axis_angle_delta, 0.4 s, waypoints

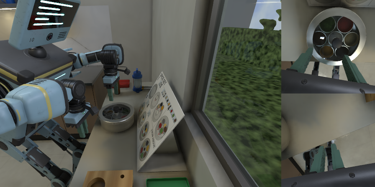R 391 -170 101, 0 0 -100, 0 -100 0, 15. L 447 71 160, 0 0 -100, -1 -100 0, 70. Base. Camera 718 -585 522, -16 88 -46, 99 17 -2

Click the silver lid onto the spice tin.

right position: 0.0 0.0 -0.1; rotation: -0.52 0.85 -0.10 0.1
left position: -2.5 4.9 2.4; rotation: 0.68 0.70 0.23 0.3
base: 0.0 0.0 0.0
